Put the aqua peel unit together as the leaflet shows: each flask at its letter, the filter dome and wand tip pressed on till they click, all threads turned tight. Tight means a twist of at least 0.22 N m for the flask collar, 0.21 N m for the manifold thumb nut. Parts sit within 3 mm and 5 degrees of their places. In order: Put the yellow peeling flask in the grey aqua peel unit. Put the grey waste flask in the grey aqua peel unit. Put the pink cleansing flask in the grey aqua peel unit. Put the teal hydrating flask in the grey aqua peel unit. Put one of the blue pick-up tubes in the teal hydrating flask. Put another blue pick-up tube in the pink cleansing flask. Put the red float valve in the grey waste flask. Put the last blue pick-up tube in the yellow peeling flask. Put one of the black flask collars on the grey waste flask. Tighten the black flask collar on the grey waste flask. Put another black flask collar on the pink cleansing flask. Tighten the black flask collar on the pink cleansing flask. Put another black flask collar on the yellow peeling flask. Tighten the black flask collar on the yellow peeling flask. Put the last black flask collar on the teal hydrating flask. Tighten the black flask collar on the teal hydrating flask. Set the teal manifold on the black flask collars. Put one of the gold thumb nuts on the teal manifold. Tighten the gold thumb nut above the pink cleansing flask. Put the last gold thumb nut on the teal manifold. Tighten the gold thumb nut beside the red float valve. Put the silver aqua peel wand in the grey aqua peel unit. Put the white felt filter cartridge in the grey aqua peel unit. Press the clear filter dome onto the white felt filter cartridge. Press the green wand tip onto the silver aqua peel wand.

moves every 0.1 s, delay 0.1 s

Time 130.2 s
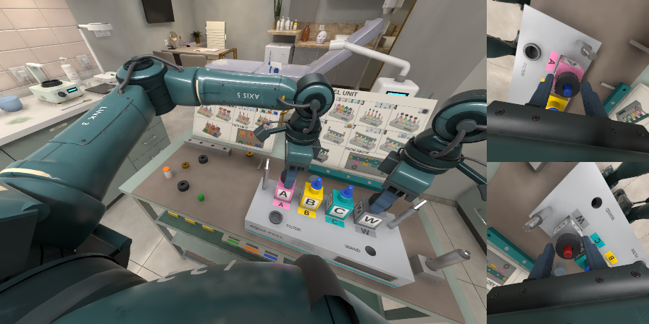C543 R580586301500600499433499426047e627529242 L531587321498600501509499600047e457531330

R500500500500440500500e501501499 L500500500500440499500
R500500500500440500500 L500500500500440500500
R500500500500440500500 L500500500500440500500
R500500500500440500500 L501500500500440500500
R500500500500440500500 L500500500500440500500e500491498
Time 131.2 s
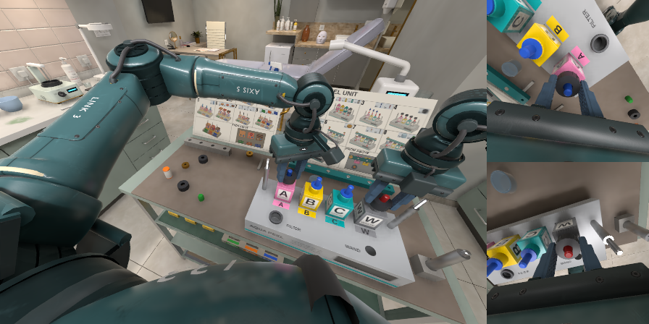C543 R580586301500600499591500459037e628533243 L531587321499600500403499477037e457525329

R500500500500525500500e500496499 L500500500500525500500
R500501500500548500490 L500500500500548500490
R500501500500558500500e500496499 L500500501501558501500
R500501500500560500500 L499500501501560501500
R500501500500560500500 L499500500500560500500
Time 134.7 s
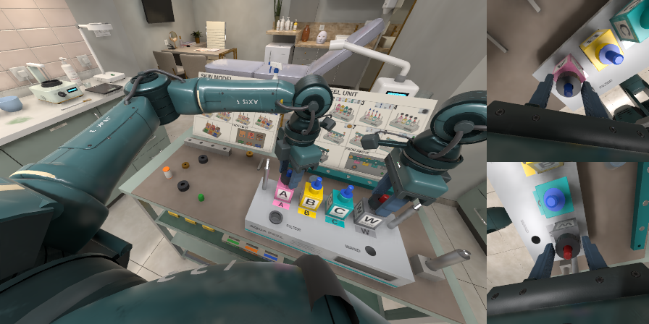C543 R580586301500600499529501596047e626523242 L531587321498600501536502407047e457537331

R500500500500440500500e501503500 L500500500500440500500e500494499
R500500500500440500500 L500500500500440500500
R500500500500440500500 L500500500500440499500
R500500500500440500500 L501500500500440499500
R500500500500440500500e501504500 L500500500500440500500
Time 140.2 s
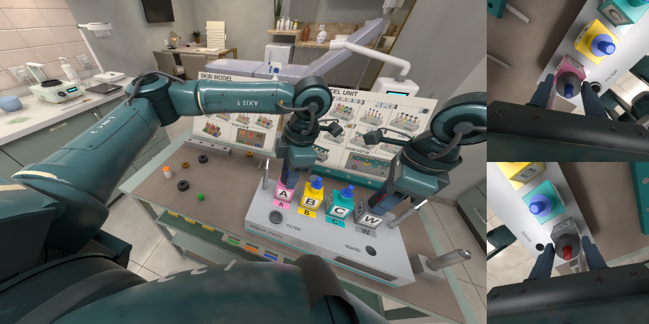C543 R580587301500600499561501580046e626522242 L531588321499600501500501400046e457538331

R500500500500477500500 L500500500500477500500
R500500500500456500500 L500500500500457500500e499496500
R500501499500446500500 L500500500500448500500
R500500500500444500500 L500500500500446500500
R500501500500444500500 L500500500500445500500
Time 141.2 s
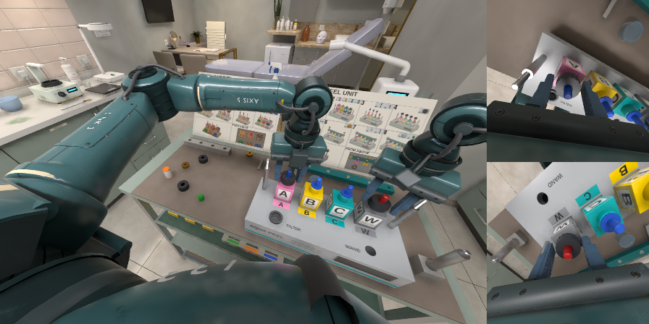C543 R580587301500600499426500567046e627526242 L531588321498600501599502488046e457534330

R500500500500444500500 L500500500500445499500
R500500500500444500500e500500500 L500500501500445500500
R500500500500443500500 L501500500500446500500
R500500500500444500500 L500500500500446500500
R500501500500444500500 L499500500500446500500
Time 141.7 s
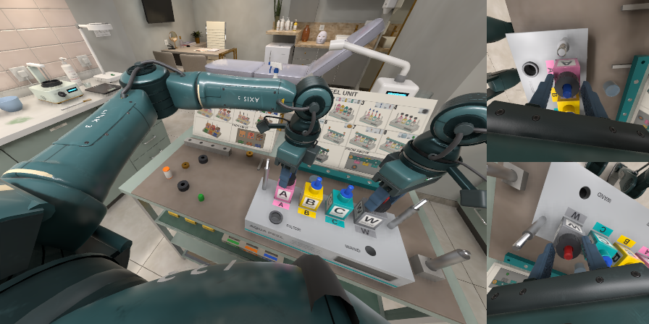C543 R580587301500600499409499459046e627528242 L531588321498600501554500584046e458533330

R500501500500444500500 L500500500501445500500
R500500500501444500500e500502500 L500500500501445500500
R500500500500444500500 L500500500500446499500
R500500500500444500500 L500500500500446499500
R500500500500444500500 L500500500500445500500e499493499
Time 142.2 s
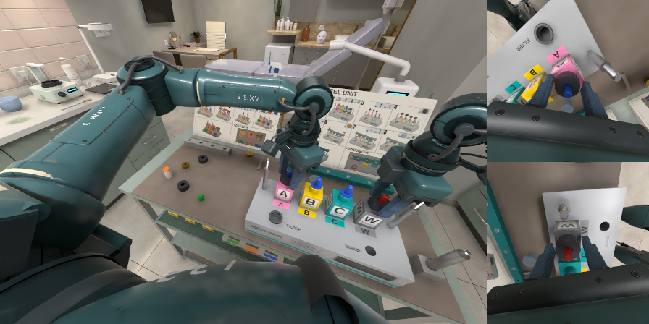C543 R580587301500600500479500402046e627530242 L531588321498600501466498594046e457531330

R500500500500444500500 L500500500500445500500
R500500500500448500483 L500500500500449500483
R500500500500467500500 L500500500500468500500
R500500500500488500500
hold
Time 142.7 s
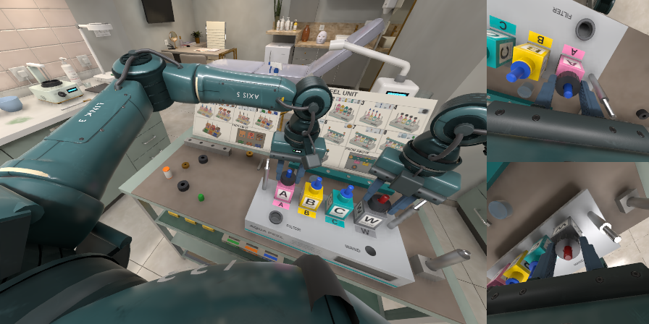C543 R580587301500600499570500429039e628533243 L531588321499600501403498526038e457528330

R500500500500504500500e499495500 L500500500500504500500
R500500500500525500500 L500500500500524500500
R500500500500547500490 L500500500500545500490
R500500500500558500500 L500500500500556500500
R500500500500560500500e499495500 L499500500500558500500e501501500
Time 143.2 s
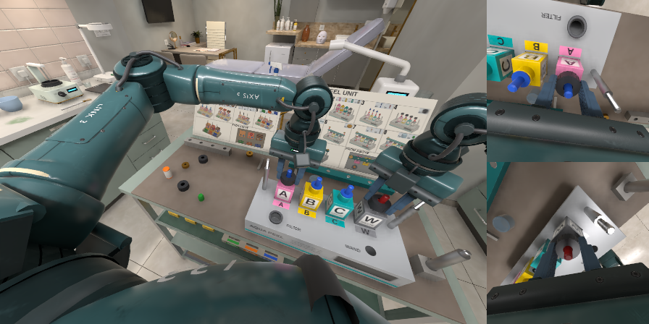C543 R580587301500600499554500416036e628531242 L531588321499600500411499545037e457530330

R500500500500560500500 L499500501500558501500
R500500500500560500500 L499500501501558501500
R500500500500560500500 L500500500500558500500
R500500500500560500500e499495500 L500500500500558500500
R500500500500560500500 L500500500500558500500
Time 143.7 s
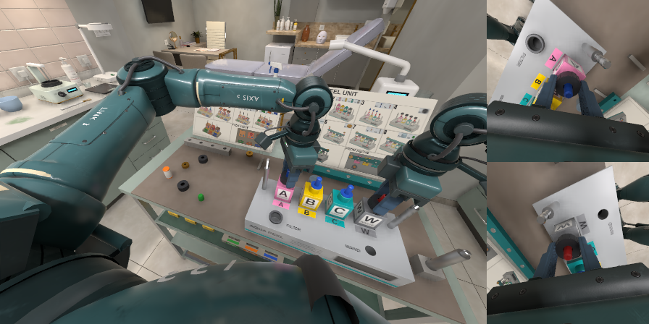C543 R580587301500600499439499421036e627530242 L531588321499600501508500600037e457532330

R500500501500560500500 L499501500500558501500
R500500501500560500500e498494501 L499501500500558501500
R500500501500560500500 L500500500500557500500
R500500500500560499500 L499500501500558500500
R500501500500560499500 L499500501500558501500
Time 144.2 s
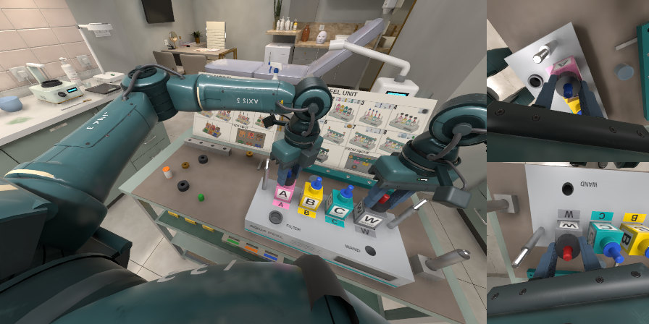C543 R580587301499600499402500520036e627527242 L531588321499600501591501541037e457535331

R500500500501560499500e499494499 L500501500500558501500
R501500500500558500500 L500501500501556501500
R501500501500550500500 L499500500500549501500e500500500
R501500501500541500500 L499500501500541501500
R500500500500533499500 L500500501500533501500
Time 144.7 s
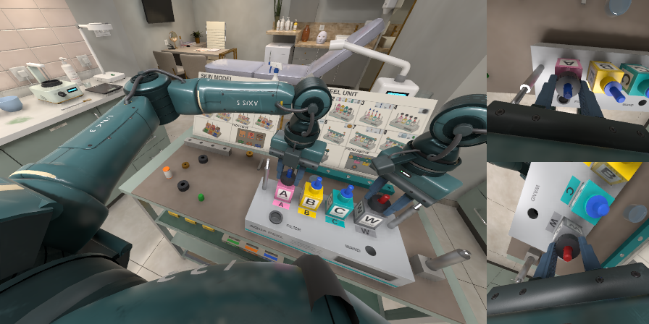C543 R580588301499600499469501595036e627525242 L531588320499600500582501443037e457537331

R500500500500526499500e499495500 L500500501501526501500
R501500500500520499500 L499500501501520501500
R501500500500515500500 L499500501501515501500
R501500500500509500500 L500500501501509500500
L500500501501505500500
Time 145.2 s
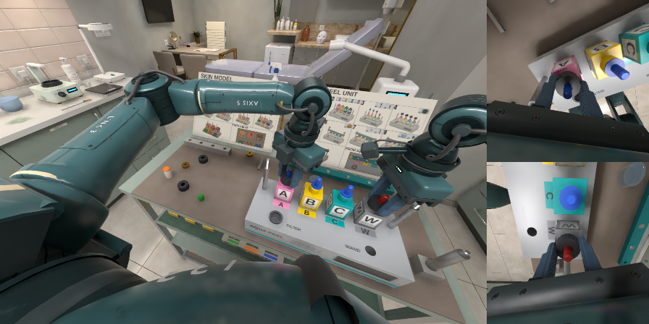C543 R580588301500600499511501599036e626524242 L531588320499600500551501414037e457537331

hold
hold
R501500500500502500513 L499500501501501501512
hold
hold
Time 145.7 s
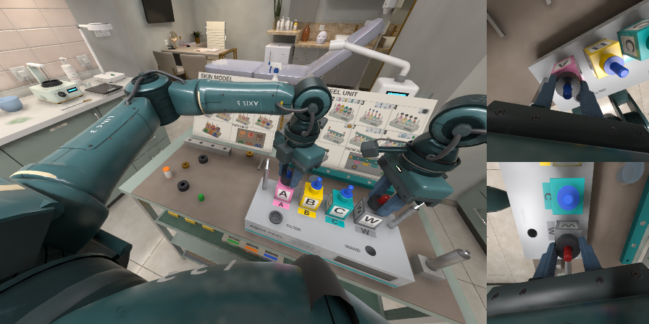C543 R580588301499600499515501599038e626524242 L531588321499600501547501412038e457537331

hold
R499498500 L501498500500500500500
R500491500 L500490500500496500500
R501481499500499500500 L499478500500491500509
R506467494500498500500 L495463500500479499500
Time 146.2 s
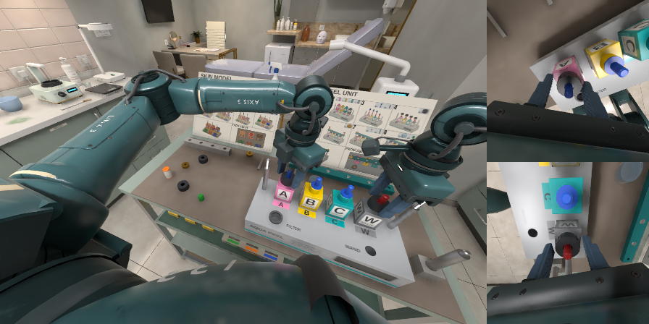C543 R580586301500600499517501599049e626524242 L531587321498600501548502412049e458536331

R513458488500497500500 L489455502500468499500
R523464478500496500500 L476458505500462500500e477476497
R533476469500495500500 L463469509499461500500e464480496
R538490464500495500500 L453488511499461500500
R540499462499495499500 L448505512500460500500
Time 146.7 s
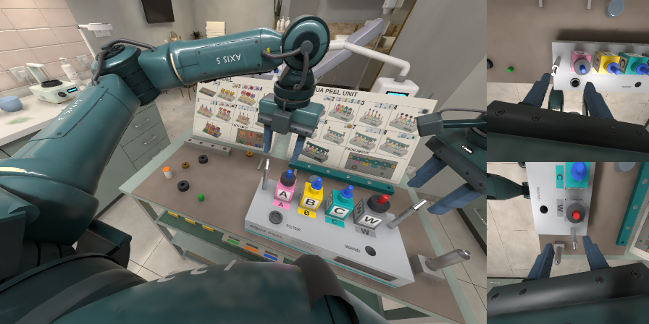C543 R590569292499600500511500599049e630521228 L521567323499600501588502452058e448525329

R540503463499496499500 L449518512500460500500
R538505465499496500500 L451524512499461500500
R530505472500497500500 L453529511499461501500
R520503481500498499500 L454531511500460501500
R510501491 L455532511500460501500
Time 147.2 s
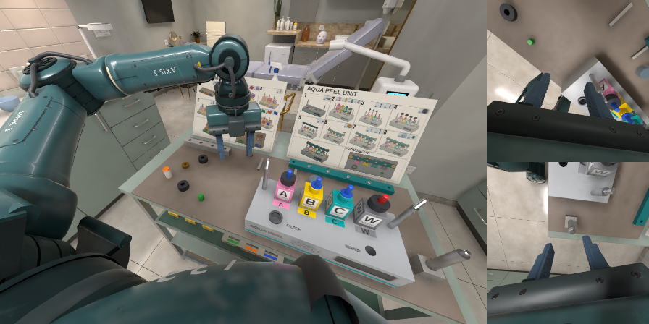C543 R610570273499600500503500600049e633532204 L494576330499600500597501524058e420531324

L455533511500461500500e459513477
L455533511500461500500
L456533511500461500500
L456533510500461500500
L456534510500461500500
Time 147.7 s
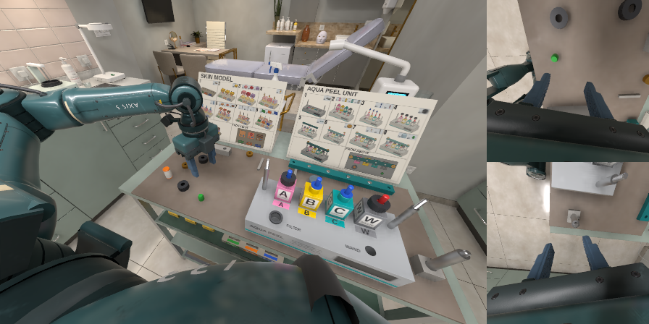C543 R612570271500600500502500600049e633534201 L470593335499600500555501584058e399539312

L458534510500461500500
L461533510500463501500
L472528507500474501500
L485522503500485500500
L494513501500493500500
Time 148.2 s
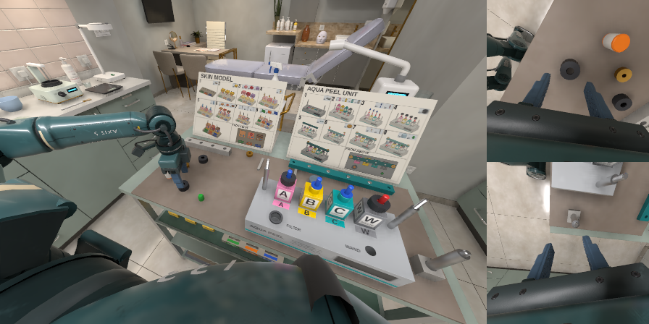C543 R612570271500600500502500600049e633534201 L450611340499600499492501600058e388544300

hold
hold
hold
hold
L501504500
L501508500
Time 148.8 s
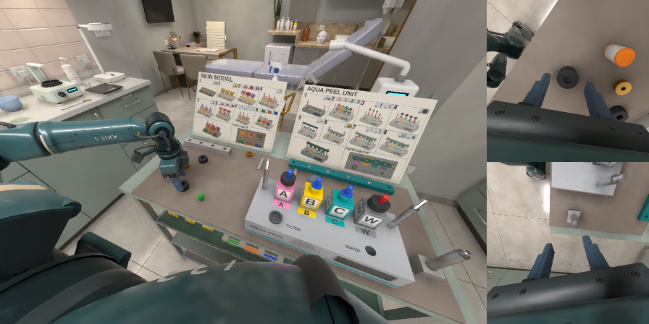C543 R612570271500600500502500600049e633534201 L448614340499600499486501599058e387545299

L501512500
L500513500
L500510500
L500506500
L500503500
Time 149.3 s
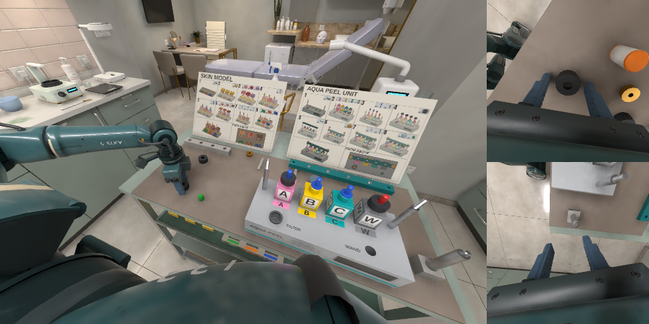C543 R612570271500600500502500600049e633534201 L448620340499600499486501599058e388546300

hold
hold
L500500500500500500471
hold
hold
hold
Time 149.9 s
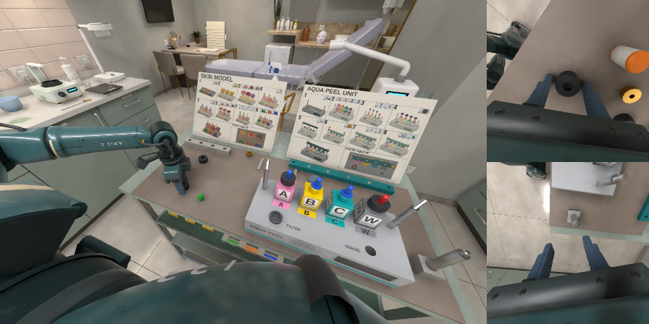C543 R612570271500600500502500600049e633534202 L448621340499600499486501599047e388546300

hold
hold
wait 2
L505489499500497500490
L511477497500492500500
L525467493500485500500e508492511
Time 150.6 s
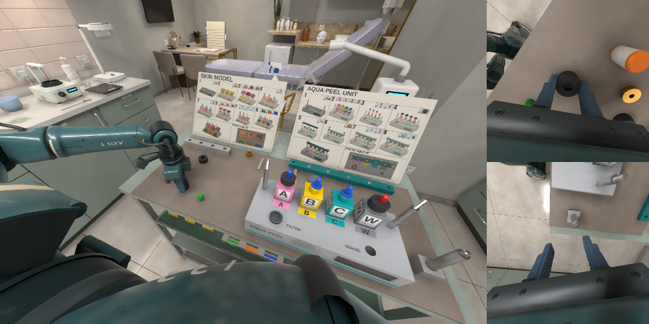C543 R612570271500600500502500600049e633534201 L449619340499600499484501599036e388546300

L538463489500479500500e516490521
L545462488500477500500e523490525
L547464487500476500500e528490528
L548463487499476500500e532487529
L548463487499476500500e536482528
